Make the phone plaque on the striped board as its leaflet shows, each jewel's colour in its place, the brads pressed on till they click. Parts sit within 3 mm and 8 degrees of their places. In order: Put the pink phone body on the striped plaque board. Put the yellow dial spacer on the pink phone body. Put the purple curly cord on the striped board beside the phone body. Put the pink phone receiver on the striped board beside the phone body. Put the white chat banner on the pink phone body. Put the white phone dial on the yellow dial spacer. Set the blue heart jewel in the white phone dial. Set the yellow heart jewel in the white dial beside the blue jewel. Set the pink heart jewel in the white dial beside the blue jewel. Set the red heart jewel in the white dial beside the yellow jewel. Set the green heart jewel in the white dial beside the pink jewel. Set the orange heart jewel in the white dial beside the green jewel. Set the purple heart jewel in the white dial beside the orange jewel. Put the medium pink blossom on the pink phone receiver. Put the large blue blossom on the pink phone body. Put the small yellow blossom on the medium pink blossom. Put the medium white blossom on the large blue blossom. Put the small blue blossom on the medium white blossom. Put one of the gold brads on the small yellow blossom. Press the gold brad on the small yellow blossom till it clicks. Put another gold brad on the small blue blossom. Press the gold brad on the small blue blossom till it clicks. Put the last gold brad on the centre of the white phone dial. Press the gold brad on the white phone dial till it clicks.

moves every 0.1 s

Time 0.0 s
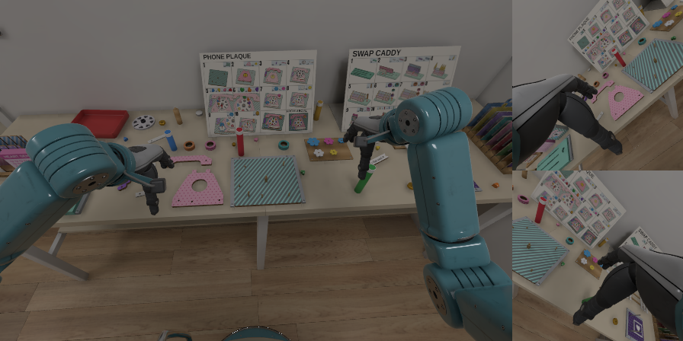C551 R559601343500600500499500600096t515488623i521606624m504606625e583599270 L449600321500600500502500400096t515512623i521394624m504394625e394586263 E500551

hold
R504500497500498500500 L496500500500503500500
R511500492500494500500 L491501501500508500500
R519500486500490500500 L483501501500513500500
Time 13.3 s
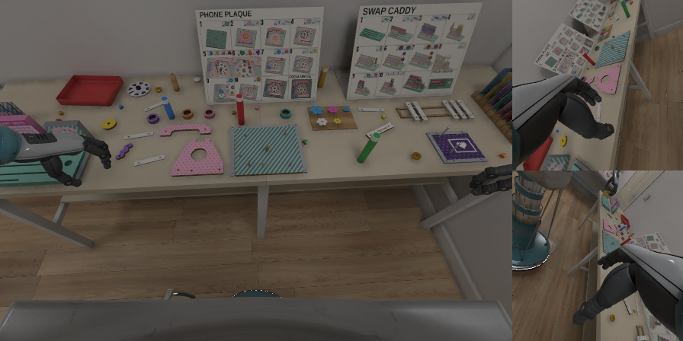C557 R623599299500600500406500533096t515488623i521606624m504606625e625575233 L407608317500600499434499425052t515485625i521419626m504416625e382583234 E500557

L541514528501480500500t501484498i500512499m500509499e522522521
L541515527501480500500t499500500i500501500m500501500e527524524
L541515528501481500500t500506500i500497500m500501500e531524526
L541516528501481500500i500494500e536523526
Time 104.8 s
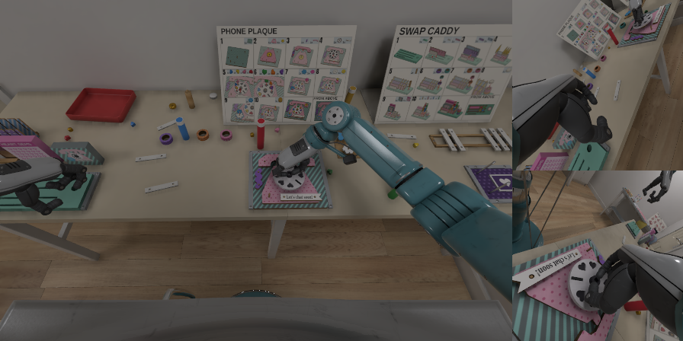C557 R523643338498600507404499472006t519532607i518560608m506545563e580588284 L402609302500600500451500413017t517476606i517430608m506456574e366526224 E500557

R500505500
R500506500
R500506500
R500505500
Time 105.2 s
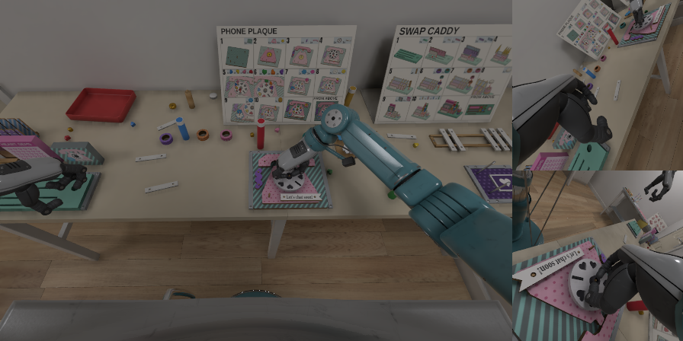C557 R523645338498600507404500472006t519532607i518559608m506545563e579588283 L402609302500600500451500413017t517476606i517430608m506456574e366526224 E500557

R500504500
hold
R500501500
hold
hold
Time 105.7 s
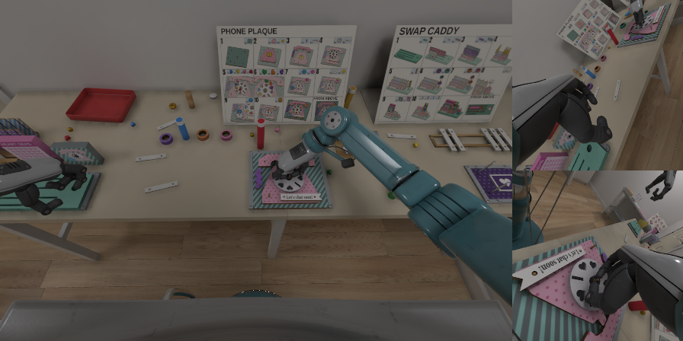C557 R523646338498600507404500472006t519532607i518559608m506545563e579589283 L402609302500600500451500413017t517476606i517430608m506456574e366526224 E500557

Rt499507497i502491495
Rt500500499i500499500
Rt500499500i500501500
Rt500498500i500502500
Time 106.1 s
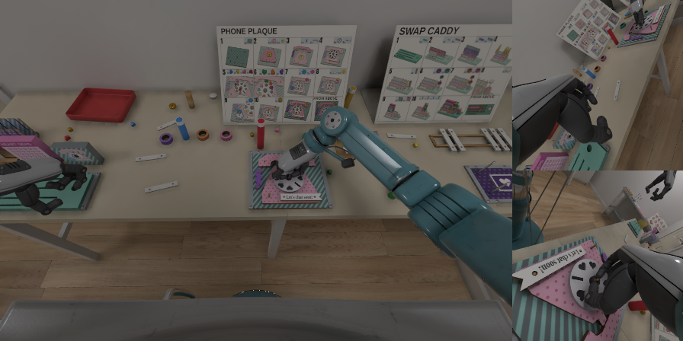C557 R523646338498600507404500472007t519531607i518561609m506545563e579589283 L402609302500600500451500413017t517476606i517430608m506456574e366526224 E500557

Rt500497500i500502499
Rt500497500i500503499
Rt499494500i499507499m500499504
Rt498497500i499506500m500499506
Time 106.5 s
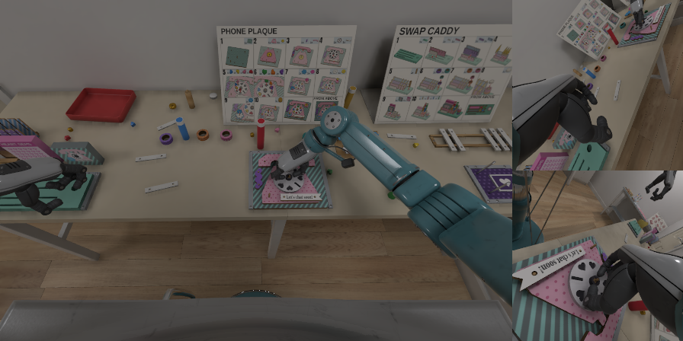C557 R523646338498600507404500472015t519526607i517566608m506544565e579589283 L402609302500600500451500413017t517476606i517430608m506456574e366526224 E500557

Rm500500506
Ri500501500m500500506
R500497500m500500506
R500492500
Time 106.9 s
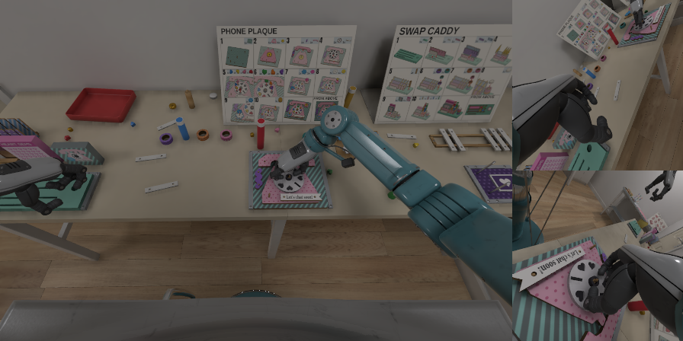C557 R523645338498600507404500472016t517525607i517568608m506544572e579589283 L403609302500600500451500413017t517476606i517430608m506456574e366526224 E500557

R504486498500502499500
R510481495500505499500
R520482491500510500500
R531488486499516500500
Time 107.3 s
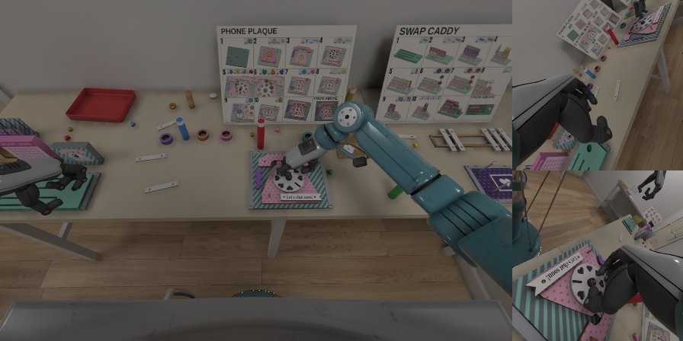C557 R529638335499600507402501482016t517525607i517568608m506544574e586589280 L403609302500600500451500413017t517476606i517430608m506456574e366526224 E500557

R539493482499521500500
R543495479498522501500
R545495479498522501500
R545496479498523500500
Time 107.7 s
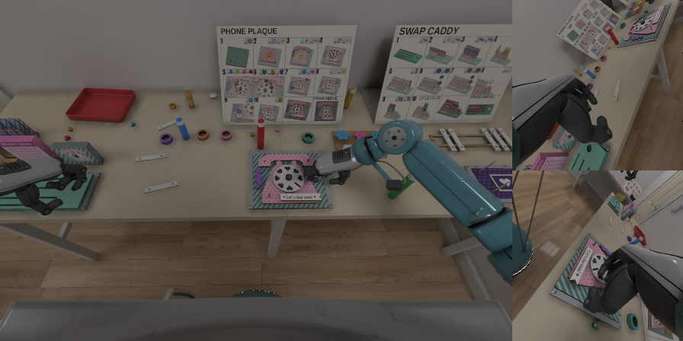C557 R545636328500600505401500511016t517525607i517568608m506544574e604589264 L403609302500600500451500413017t517476606i517430608m506456574e366526224 E500557

R545497479499523500500
R544497479499523501500
R542497480499521501500
R538497482499519500500
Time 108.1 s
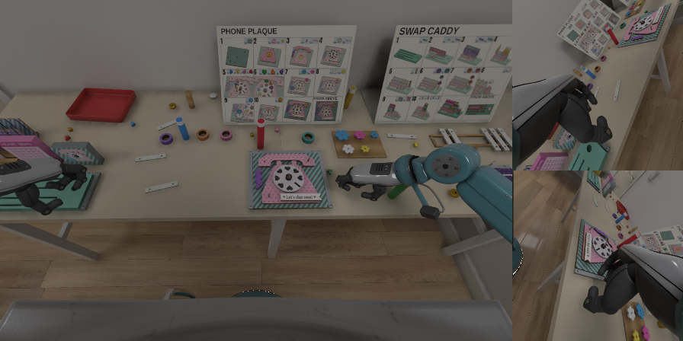C557 R566634318501600503411500546016t517525607i517568608m506544574e619583246 L402609302500600500451500413017t517476606i517430608m506456574e366526224 E500557

R531496486499516500500
R523495490499512501500
R515496493499507500500
R507499497499503500500
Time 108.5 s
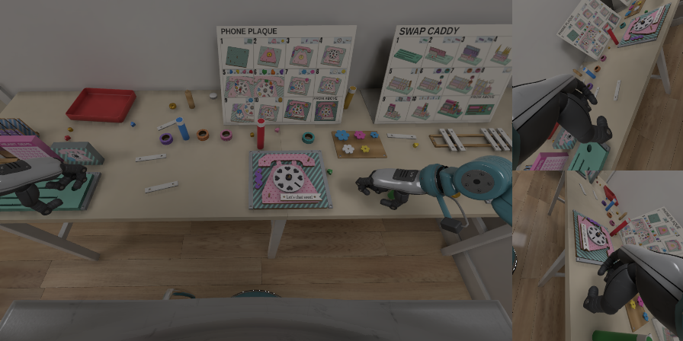C557 R575632314501600502420500559016t517525607i517568608m506544574e625575237 L402609302500600500451500413017t517476606i517430608m506456574e366526224 E500557

hold
hold
hold
B502504496
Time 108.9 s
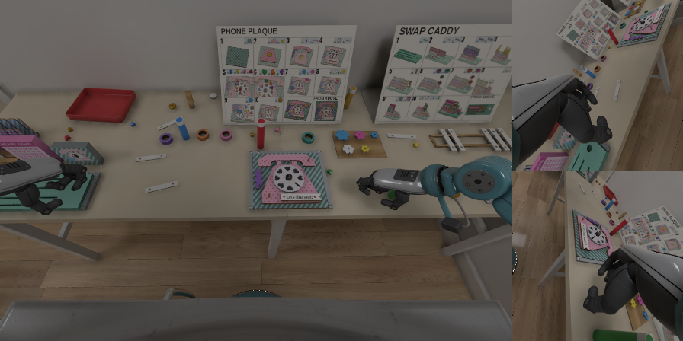C557 R575632314501600502420500560016t517525607i517568608m506544574e626575237 L402609302500600500451500413017t517476606i517430608m506456574e366526224 E500557

B507513485
B515526470
B522538457
B527545448
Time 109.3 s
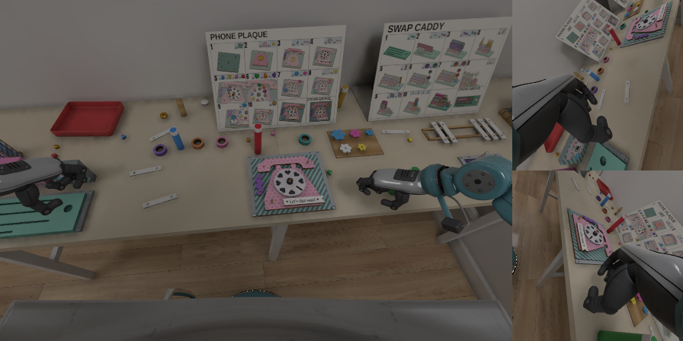C557 R575632314501600502420500560016t517525607i517568608m506544574e628575238 L402609302500600500451500413017t517476606i517430608m506456574e368526220 E500557

B529547445
R500500500 B527545447
B523538455
B517528467
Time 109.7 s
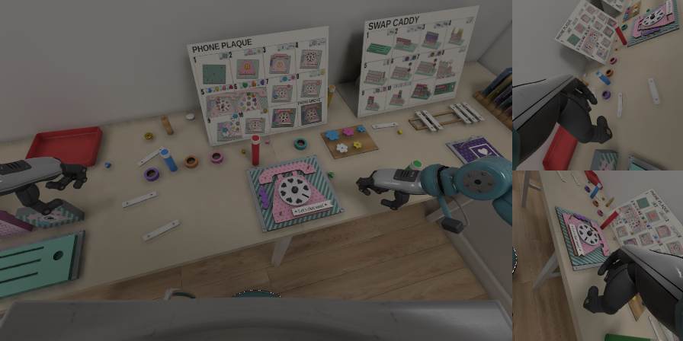C557 R575632314501600502420500560016t517525607i517568608m506544574e628575237 L403609302500600500451500413017t517476606i517430608m506456574e368526221 E500557

B509515482
hold
hold
hold
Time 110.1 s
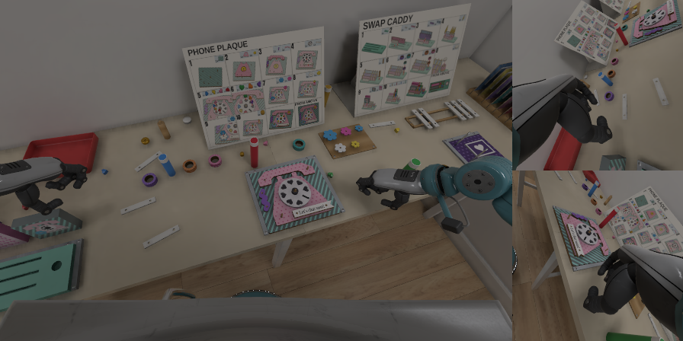C557 R575632314501600502420500560016t517525607i517568608m506544574e625575237 L402608302500600500451500413017t517476606i517430608m506456574e365526224 E500557

hold
hold
hold
hold
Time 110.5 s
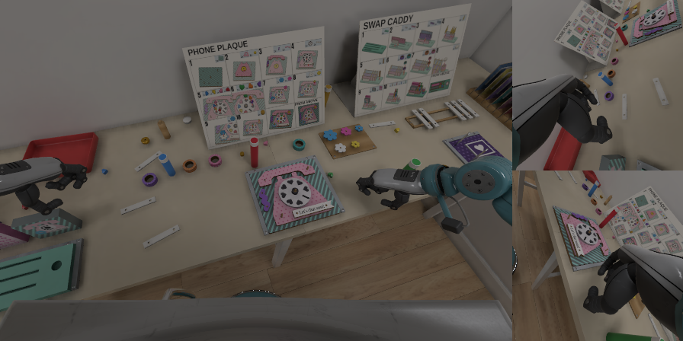C557 R575632314501600501420500560016t517525607i517568608m506544574e625575237 L402609302500600500451500413017t517476606i517430608m506456574e366526224 E500557

R502491499500501500500 L496501509500499500500t500499500
R505480498500502500500 L491504519500497500500i501504499
R512473495500506500500 L487510530500496500500i500502500
R520471491499510501500e516467485 L483517538500494500500t500499500i500503499
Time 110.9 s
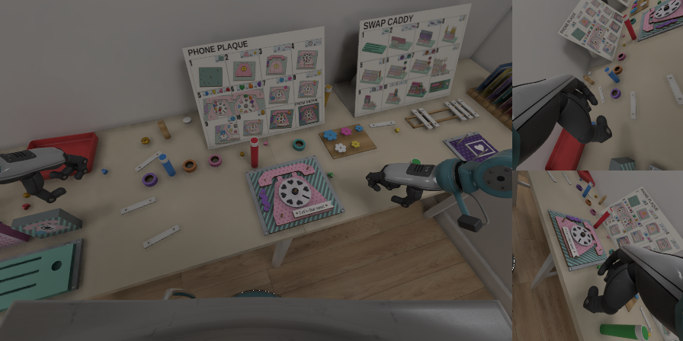C557 R579624312501600502424500565016t517525607i517568608m506544574e629569235 L398612312500600500455500411015t517474606i517433608m506456574e365531229 E500557

R525471488499513501500e510476476 L480521544500493500500t501494498i501505498m500500497
R529472487499515501500e502491468 L479524546500493500500t500499500i500501500m500500501
R531476486499515501500e496502465 L478528548501493501500i500499501m500500501
R531480486499515501500e493506467 L478533549501493501500
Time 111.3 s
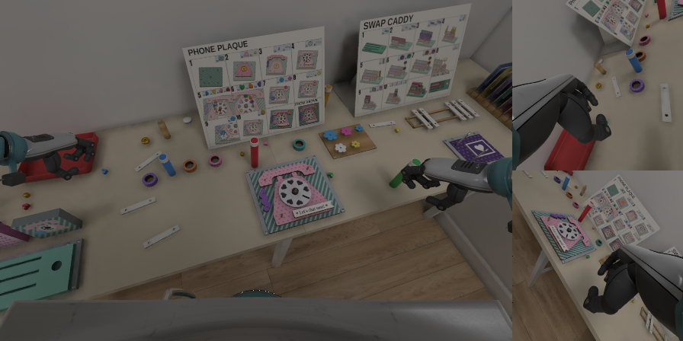C557 R591612307499600501439499579016t517525607i517568608m506544574e631563223 L389623331501600500464500407012t517473606i518434608m506456574e366545243 E500557

R526485488499513500500e492508475 L480536543501494501500
R519490491499510500500 L484537534501495501500
R511495495 L490534521500496501500
L495529511
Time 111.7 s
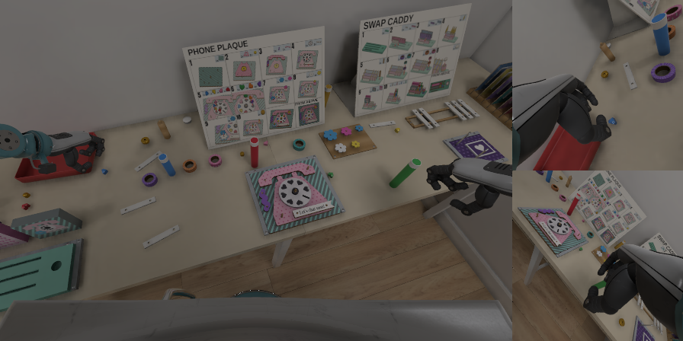C557 R598608304499600500448499586016t517525607i517568608m506544574e628566215 L384637344501600499470499405013t517473606i518433608m506456574e373558256 E500557

L497518504501499501500
L498507501
L499501500
hold
R500500500500501500500
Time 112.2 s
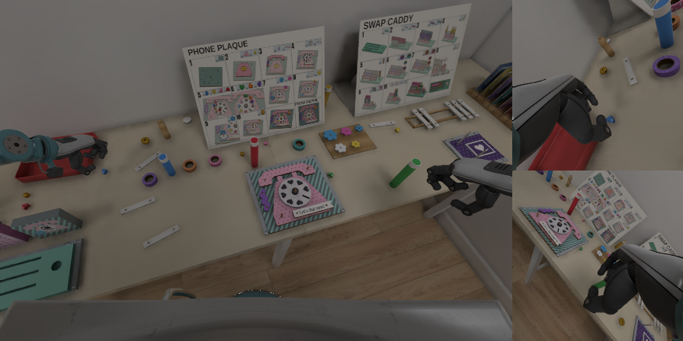C557 R598609304499600500448500586016t517525607i517568608m506544574e628566215 L383640344500600500471500404013t517473606i518433608m506456574e374561258 E500557

L498506500
L495513499
L496518499
L499518500
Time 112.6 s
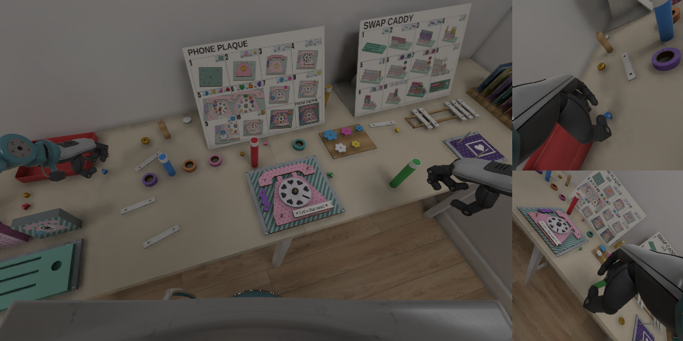C557 R598608304499600500449500586016t517525607i517568608m506544574e628566215 L382645344500600500471500404013t517473606i518433608m506456574e376563259 E500557

L500516500
L500513500
L500509500
L500506500
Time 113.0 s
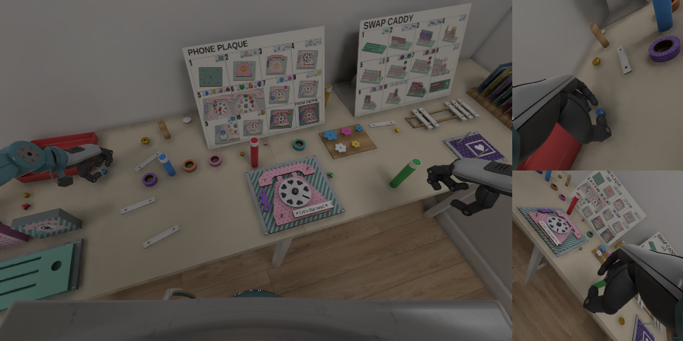C557 R598608304499600500449500586016t517525607i517568608m506544574e628566215 L382651344500600500471500404013t517473606i518433608m506456574e378567260 E500557

L499503500
L500502500
hold
hold
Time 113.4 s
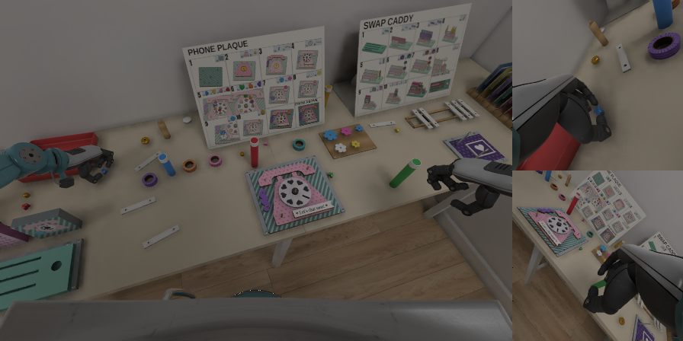C557 R598608304499600500449500586016t517525607i517568608m506544574e628566215 L382652344500600500471500404013t517473606i518433608m506456574e379568260 E500557

Lt500499500i500502500
Lt501495500i501505500
hold
Li500505500
Lt500498500i500505500
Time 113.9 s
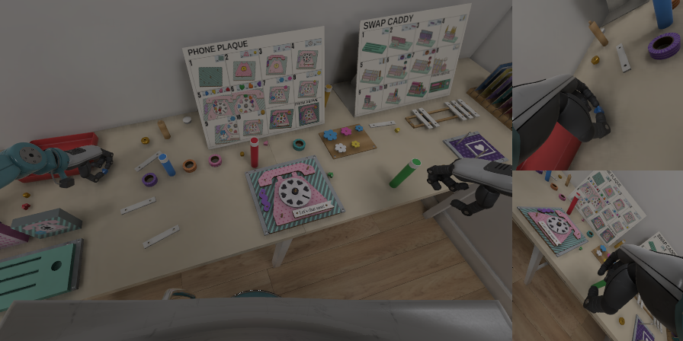C557 R598608304499600500449500586016t517525607i517568608m506544574e628566215 L382652344500600500471500404006t518468606i518439608m506456574e379568260 E500557

Li500505500
Lt500498500i501505500
Lt500501499i500501499
Lt500498499i500502498m500500498
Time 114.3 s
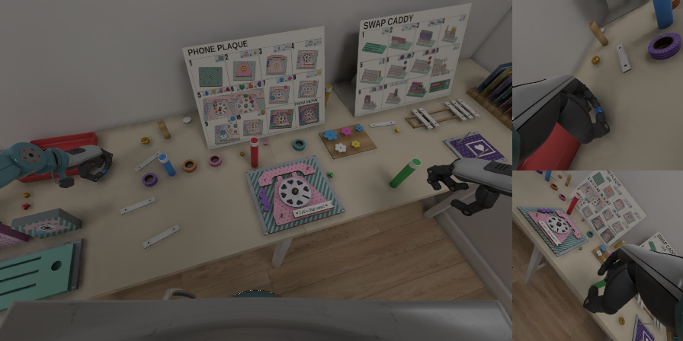C557 R598608304499600500449500586016t517525607i517568608m506544574e628566215 L382652344500600500471500404005t518469606i518442608m506456574e379568260 E500557

Lt501496498i501504497m500500497
Lt501495498m500500497
Lt500495498i501506498m500500497
Lt500495498m500500497
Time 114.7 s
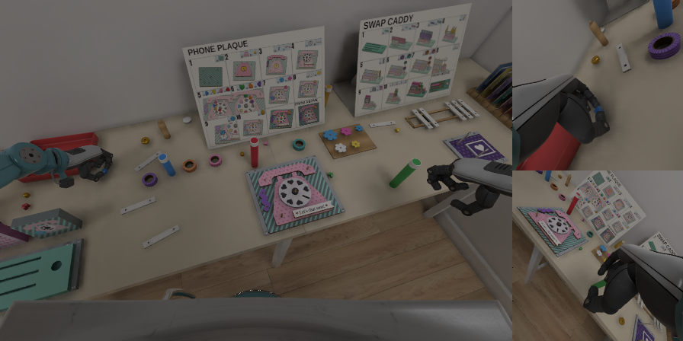C557 R598608304499600500449500586016t517525607i517568608m506544574e628566215 L382652344500600500471500404003t518467606i519442608m506456570e379568260 E500557

Li501507497m500500497
Lm500500497
hold
L500497500m500500497
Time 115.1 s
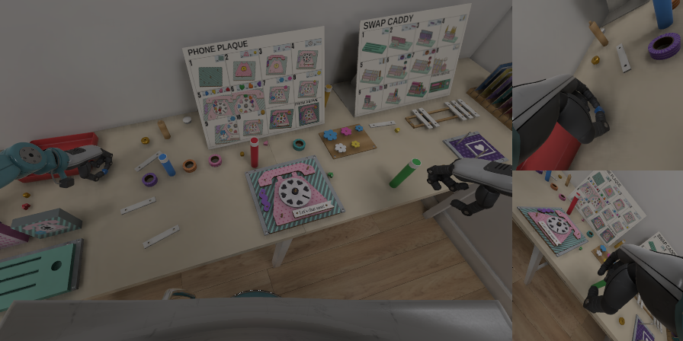C557 R598608304499600500449500586016t517525607i517568608m506544574e628566215 L382651344500600500471500404003t518467606i518442608m506456567e379568260 E500557

L500491500
L502481500m500500497
L505472499
L516464497500501500500e486474492
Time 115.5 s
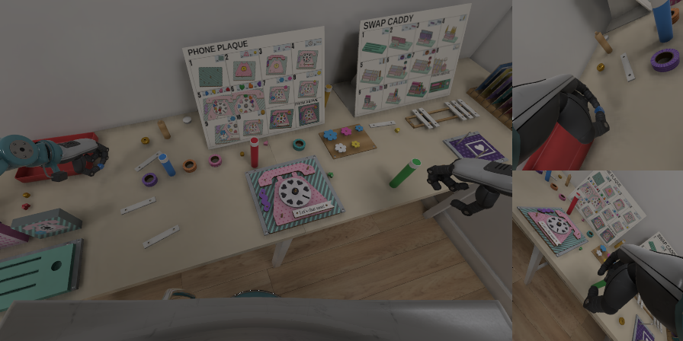C557 R598608304499600500449500586016t517525607i517568608m506544574e628566215 L383642344500600501471500404003t518467606i518442608m506456564e376563258 E500557

L528460495500502500500m500499499
L541462493499502499500
L551468491499502499500
L557475490500503500500
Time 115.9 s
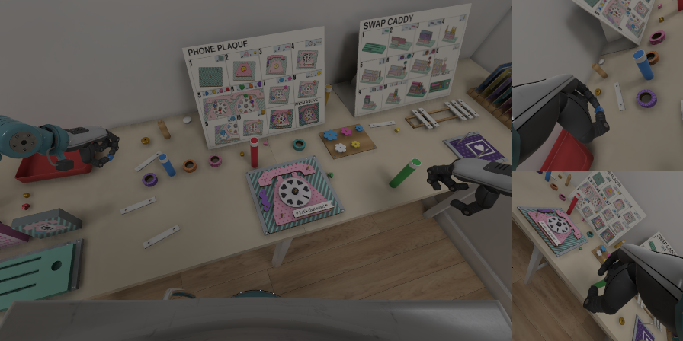C557 R598609304499600500449500586016t517525607i517568608m506544574e628566215 L402627341500600500467500405003t518467606i518442608m506455563e371554255 E500557

L560481490500503500500
L561487490500503499500
L562491490500503499500
L563494490
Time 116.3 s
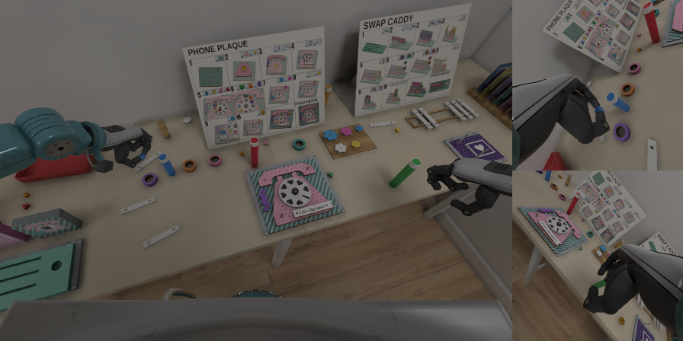C557 R598609304499600500449500586016t517525607i517568608m506544574e628566215 L425622337500600501464501407003t518467606i518442608m506455563e373557258 E500557

L563497490499503500500e517517523
L562500489499503500500e522519526
L562501489500503500500e526522526
L563503489500503499500e531525526
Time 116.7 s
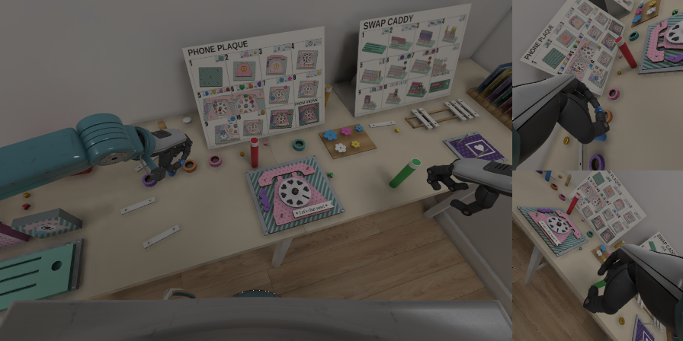C557 R598609304499600500449500586016t517525607i517568608m506544574e628566215 L455622333500600500460500409003t518467606i518442608m506455563e382565269 E500557

L563506490500503499500e536525526
L562508490500503500500e540524525
L561509489500503500500e544523523
L561511489501503500500e547523520
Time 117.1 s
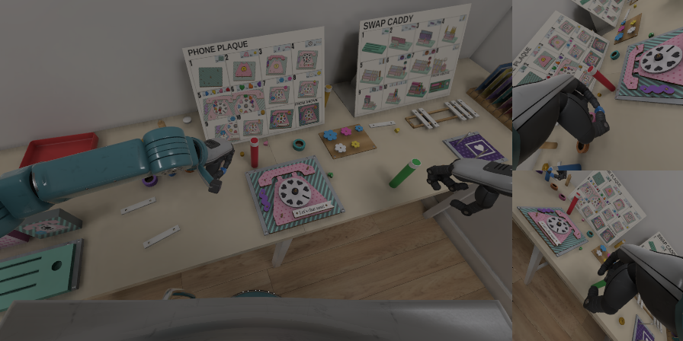C557 R598609304499600500449500586016t517525607i517568608m506544574e628566215 L481625328500600500456500410003t518467606i518442608m506455563e399576280 E500557

L561514489501503500500e550522516
L560517490500503500500e552520512
L559519490500503500500e552517508
L552522491500503500500e547515503
